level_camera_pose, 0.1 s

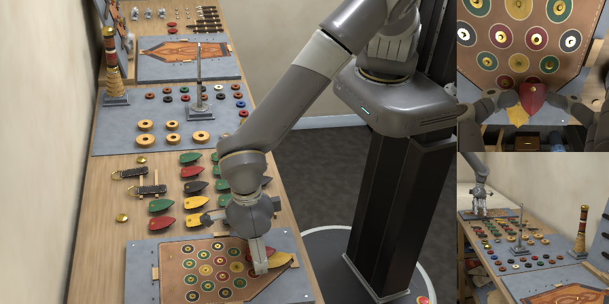R 74 829 768, 15 99 6, -16 -4 99, 41, tips 0 -33 158, 30 119 162, 0 31 160, -30 121 160. Base. Camera 861, 1 59 81, 100 -2 0
R518707442515599506484496599041t500500500i500500500m500500500r500500500 B500500500

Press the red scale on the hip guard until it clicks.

R517705444515599509484494599040t500501500i500505495r500504496
